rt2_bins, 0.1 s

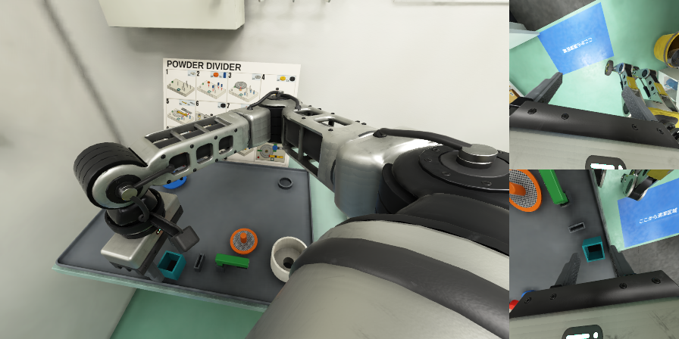R 327 -72 55, 0 1 -100, -49 87 1, 54. L 215 440 197, 0 0 -100, 0 -100 0, 110. Base. Head -47 42. Camera 97 -61 421, 51 -55 -67, -73 -68 0

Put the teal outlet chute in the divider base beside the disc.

0 128 128 124 128 128 128 130 128 128 128 128 128 128 0 128 128 128 128 128
